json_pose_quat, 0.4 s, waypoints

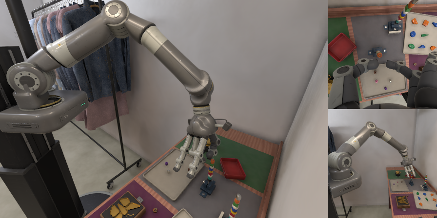R 717 -99 1022, 14 -31 -94, -73 -67 11, 17, tips 0 -21 158, 30 122 160, 0 19 160, -30 122 159. Base. Camera 588 -534 1431, -6 90 -42, 100 6 0
{"arm": {"position": [0.717, -0.099, 1.022], "rotation": [0.115, 0.906, -0.388, 0.126], "gripper": 0.017, "thumb": [0.000, -0.021, 0.158], "index": [0.030, 0.122, 0.160], "middle": [0.000, 0.019, 0.160], "ring": [-0.030, 0.122, 0.159]}, "base": [0.000, 0.000, 0.000]}

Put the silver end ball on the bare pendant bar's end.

{"arm": {"position": [0.592, -0.051, 0.940], "rotation": [0.012, 0.971, -0.240, 0.016], "thumb": [0.000, -0.022, 0.158], "index": [0.030, 0.125, 0.157], "ring": [-0.030, 0.125, 0.156]}}
